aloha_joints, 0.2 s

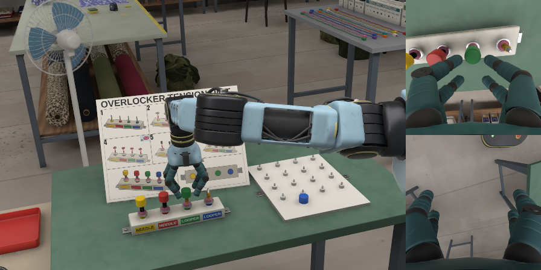R joints -2 119 19 122 -57 87 127, 361 -307 279, 0 0 -100, 0 100 0, 112, tips 19 -66 131, 19 66 131, -19 66 131, -19 -66 131. L joints 50 112 -69 97 -78 71 -94, 294 598 106, 0 0 -100, 18 -98 0, 30, tips 19 23 131, 19 -23 131, -19 -23 131, -19 22 131. Torso joints 720. Base. Camera -801 492 770, 90 5 -42, 3 -100 -5
[0.880, 1.956, -1.213, 1.701, -1.359, 1.248, -1.636, 0.27, 0.019, 0.023, 0.131, 0.019, -0.023, 0.131, -0.019, -0.023, 0.131, -0.019, 0.022, 0.131, -0.029, 2.081, 0.323, 2.134, -0.991, 1.521, 2.212, 1.00, 0.019, -0.066, 0.131, 0.019, 0.066, 0.131, -0.019, 0.066, 0.131, -0.019, -0.066, 0.131, 0.720, 0.000, 0.000, 0.000]

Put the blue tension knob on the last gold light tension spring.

[0.891, 1.996, -1.128, 1.806, -1.354, 1.322, -1.514, 0.21, 0.019, 0.018, 0.130, 0.019, -0.018, 0.130, -0.019, -0.017, 0.130, -0.019, 0.017, 0.130, -0.029, 2.081, 0.323, 2.133, -0.991, 1.521, 2.211, 1.00, 0.019, -0.066, 0.131, 0.019, 0.066, 0.131, -0.019, 0.066, 0.131, -0.019, -0.066, 0.131, 0.720, 0.000, 0.000, 0.000]
